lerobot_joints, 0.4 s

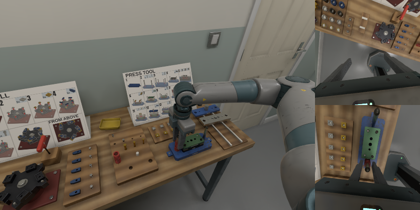R joints 83 58 -90 126 -96 88 -20, 481 -283 892, 0 0 -100, -100 2 0, 35. L joints 112 76 -80 128 -65 110 -99, 391 402 1125, 0 0 -100, 41 -91 0, 128. Torso joints 685. Base. Camera 134 -34 1424, 73 -31 -61, -39 -92 0
{"right_j1.pos": 83.1, "right_j2.pos": 57.8, "right_j3.pos": -89.6, "right_j4.pos": 126.0, "right_j5.pos": -96.2, "right_j6.pos": 87.7, "right_j7.pos": -20.3, "right_grip.pos": 28, "left_j1.pos": 111.9, "left_j2.pos": 75.7, "left_j3.pos": -80.2, "left_j4.pos": 128.1, "left_j5.pos": -65.5, "left_j6.pos": 110.4, "left_j7.pos": -98.5, "left_grip.pos": 100, "t1.pos": 684.6, "forward.pos": 0.0, "left.pos": 0.0, "turn_left.pos": 0.0}

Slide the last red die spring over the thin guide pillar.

{"right_j1.pos": 89.3, "right_j2.pos": 56.1, "right_j3.pos": -85.3, "right_j4.pos": 126.2, "right_j5.pos": -87.9, "right_j6.pos": 93.5, "right_j7.pos": -18.5, "right_grip.pos": 28, "left_j1.pos": 111.8, "left_j2.pos": 75.7, "left_j3.pos": -80.2, "left_j4.pos": 128.1, "left_j5.pos": -65.5, "left_j6.pos": 110.4, "left_j7.pos": -98.6, "left_grip.pos": 100, "t1.pos": 684.6, "forward.pos": 0.0, "left.pos": 0.1, "turn_left.pos": 0.0}
